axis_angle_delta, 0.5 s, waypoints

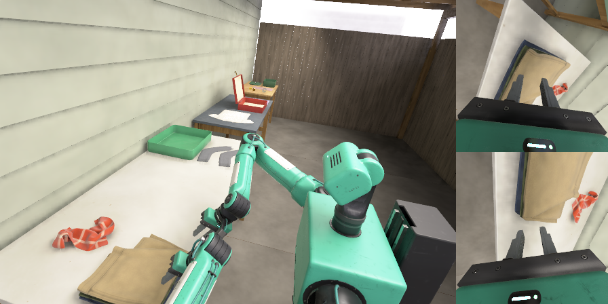R 490 -109 152, 59 1 -81, 76 33 56, 31. L 501 114 150, 59 0 -81, 77 30 56, 34. Base. Camera 252 645 845, 20 -89 -40, -96 -26 10

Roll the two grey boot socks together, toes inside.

right position: 1.0 -2.0 1.9; rotation: -0.30 0.32 0.90 32.7; gripper: 3.4
left position: 2.3 -0.4 1.9; rotation: -0.31 0.40 0.86 28.3; gripper: 3.7
base: 0.0 0.0 0.0
